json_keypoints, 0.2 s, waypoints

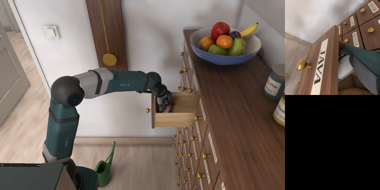R 415 -411 27, -23 -10 -97, 85 -50 -15, 45, tips 15 6 125, 15 88 127, 6 44 68. Camera -342 -355 752, 77 6 -64, 4 -100 -4
{"arm": {"points": [442.5, -399.9, 143.3, 387.0, -394.9, 32.1, 442.5, -427.8, 22.1], "thumb": [15.3, 5.9, 125.4], "index": [15.1, 88.4, 126.6], "middle": [5.9, 43.9, 67.9]}}

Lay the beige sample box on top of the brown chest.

{"arm": {"points": [442.7, -404.9, 152.2, 393.6, -403.7, 39.9, 436.2, -429.0, 32.2], "thumb": [16.1, 16.0, 125.5], "index": [16.1, 76.4, 126.7], "middle": [5.9, 43.9, 64.9]}}
